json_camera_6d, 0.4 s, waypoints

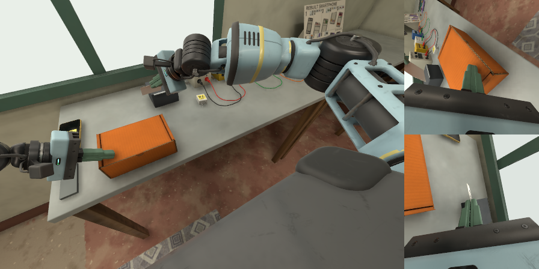R -162 -171 502, -71 8 70, -31 -93 -21, 0. L -268 57 428, 67 7 74, -37 89 25, 0. Base. Camera 446, 0 -64 -76
{"right": {"position": [-0.162, -0.171, 0.502], "rotation": [-0.627, 0.369, -0.686, -0.311, -0.926, -0.214], "gripper": 0.000}, "left": {"position": [-0.268, 0.057, 0.428], "rotation": [0.643, 0.442, -0.625, -0.367, 0.895, 0.255], "gripper": 0.000}, "base": [0.000, 0.000, 0.000]}

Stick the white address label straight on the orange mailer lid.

{"right": {"position": [-0.181, -0.099, 0.452], "rotation": [-0.628, 0.369, -0.686, -0.311, -0.926, -0.214], "gripper": 0.000}, "left": {"position": [-0.268, 0.061, 0.432], "rotation": [0.644, 0.438, -0.627, -0.371, 0.896, 0.245], "gripper": 0.000}, "base": [0.000, 0.000, 0.000]}
